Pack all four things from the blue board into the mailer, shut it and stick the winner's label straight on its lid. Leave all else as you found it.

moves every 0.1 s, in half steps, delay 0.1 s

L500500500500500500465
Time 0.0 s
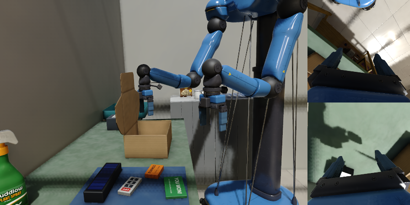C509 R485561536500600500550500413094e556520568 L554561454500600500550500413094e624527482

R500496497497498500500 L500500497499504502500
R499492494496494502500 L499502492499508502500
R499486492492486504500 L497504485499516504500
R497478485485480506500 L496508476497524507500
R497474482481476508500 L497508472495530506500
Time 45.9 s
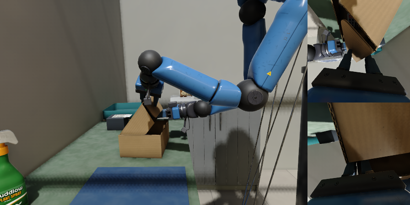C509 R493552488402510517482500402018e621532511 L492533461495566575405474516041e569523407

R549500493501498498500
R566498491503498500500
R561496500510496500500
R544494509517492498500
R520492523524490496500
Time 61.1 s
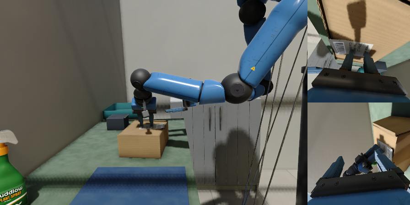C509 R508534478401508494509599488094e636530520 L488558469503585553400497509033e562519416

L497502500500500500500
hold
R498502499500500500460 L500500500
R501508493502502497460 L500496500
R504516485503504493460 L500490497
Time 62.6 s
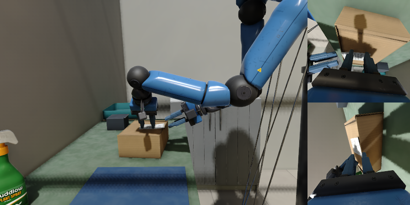C509 R509556460410541517540591493022e617532510 L490556453508585552402497520033e563520409

R484510497 L501514496
R483502502 L500508500
R488500503
R492500501
hold
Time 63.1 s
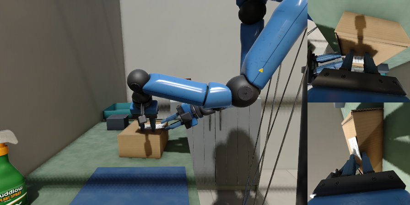C509 R505558460411542518541591492022e613532506 L490558452507585552402496520033e564520409

hold
hold
R499496502
R499492502
R497490500
R497490500
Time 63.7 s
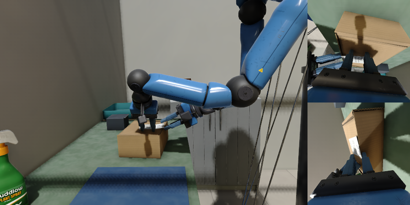C509 R505557460411542518541591492022e613532506 L490558452507585552402496520033e564520409

R496490502
R496490502
R494490501
R494490501
R492494504500496497500
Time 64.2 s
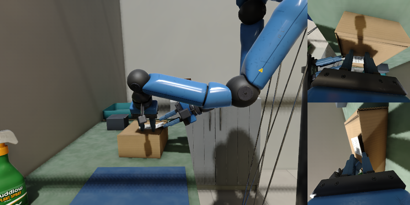C509 R504555460411542518541591492022e613532506 L490558452507585552402496520033e564520409

R488498508500490497500
R491500508497488498500
R497500507497488498500
R498500512495482496500
R497502513492476494500
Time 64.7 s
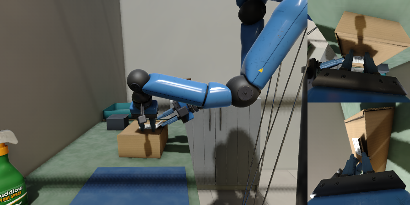C509 R502554462411545508545589494022e615532508 L490558452507585552402496520033e564520409

R497502516491476495500
R497502516491476495500
R498502512494480495500
R498500506496488499500
R499498504497494500500
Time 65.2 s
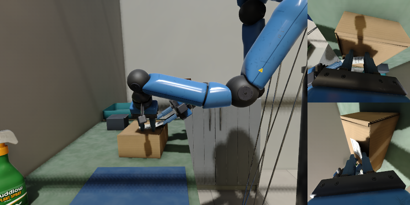C509 R501555466414549486550587498022e622532512 L490558452507585552402496520033e564520409

hold
R500500500
hold
hold
R500500500500500500478 L502504501
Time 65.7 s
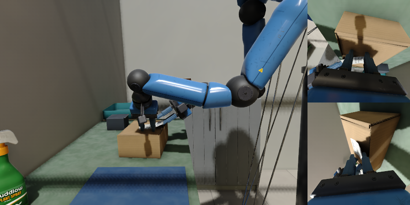C509 R501555466414549484550587498022e622532512 L490558452507585552402496520033e564520409

L502506501
R503504500500500503500
R506506499501500506500
R503504500501500506500
hold
R500500500
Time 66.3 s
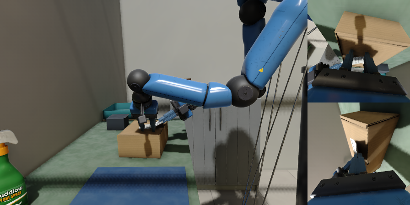C509 R502556466412546485547588498000e624532513 L490558452507585552402496520033e564520409

hold
R497496500
R497490500
R492484501
R489480501
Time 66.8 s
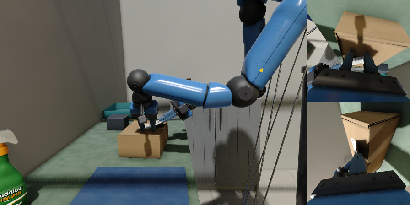C509 R502555466412546485546589499000e623532513 L490558452507585552402496520033e564520409

R484480500
R484482500
R486484502
R492486501
R496488499
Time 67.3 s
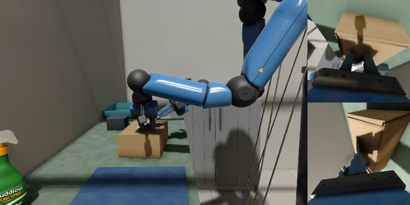C509 R498550467412546485547588498000e620532511 L490558452507585552402496520033e564520409

R498492499
hold
hold
R499500502
hold
L500504500
